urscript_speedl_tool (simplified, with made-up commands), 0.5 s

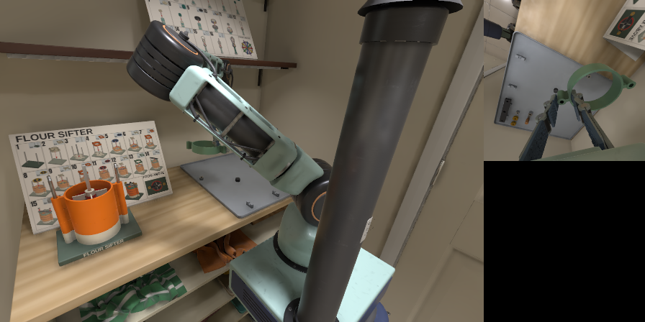R -57 297 816, 5 96 27, -99 0 17, 30. Base. Camera 499, 2 40 92, 100 -6 0

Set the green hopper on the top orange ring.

speedl(in_tool([0.187, 0.088, -0.121, -0.16, -0.01, -0.43]), a=5)
rq_move(254)
set_base([0.000, 0.000, 0.000])
